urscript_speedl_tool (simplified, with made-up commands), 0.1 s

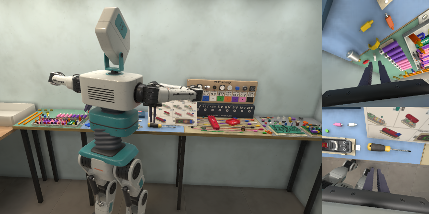R -44 613 1335, 0 100 0, 99 0 -10, 12. L -628 659 1637, -52 79 34, -55 0 -83, 21. Base. Camera 712, 1 35 94, 100 -2 0

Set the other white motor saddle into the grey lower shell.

right: speedl(in_tool([0.000, 0.000, 0.000, 0.00, 0.00, 0.00]), a=5)
right: rq_move(230)
left: speedl(in_tool([0.009, 0.007, 0.004, 0.00, 0.00, 0.00]), a=5)
left: rq_move(213)
set_base([0.000, 0.000, 0.00])
